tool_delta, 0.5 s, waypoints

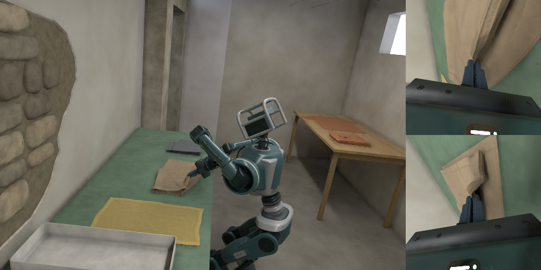R 70 818 1882, -79 61 5, 59 79 -16, 2. L -1 821 1671, -79 61 4, 60 79 -12, 2. Base. Camera 866, 3 31 95, 100 -10 0

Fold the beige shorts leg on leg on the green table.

R502509500500500500498 L499510499499500499498 B500500500
